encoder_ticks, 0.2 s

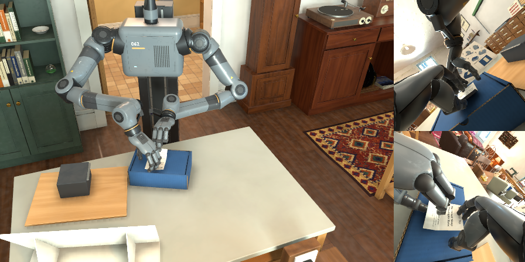R joints 50 36 -57 101 56 -65 11, 565 14 897, -5 -9 -99, 56 82 -10, 58, tips 17 11 124, 27 87 124, 6 83 124, -16 83 121. L joints 11 44 -61 122 -43 -60 82, 493 52 910, 59 -7 -80, -79 14 -60, 21, tips 17 -28 124, 25 -65 124, 6 -66 125, -13 -40 67. Torso joints 664. Base. Camera 1665 203 1829, -81 1 -58, 0 100 1
2619,2461,1402,3200,2681,1311,2169,58,17,11,124,27,87,124,6,83,124,-16,83,121,2173,2544,1357,3438,1559,1368,2980,21,17,-28,124,25,-65,124,6,-66,125,-13,-40,67,664,0,0,2048

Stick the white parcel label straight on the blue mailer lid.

2622,2453,1391,3181,2683,1304,2166,57,17,11,124,27,83,125,6,85,125,-15,83,121,2211,2529,1372,3465,1730,1307,2885,20,17,-29,123,25,-66,125,6,-66,125,-13,-40,66,664,0,0,2048
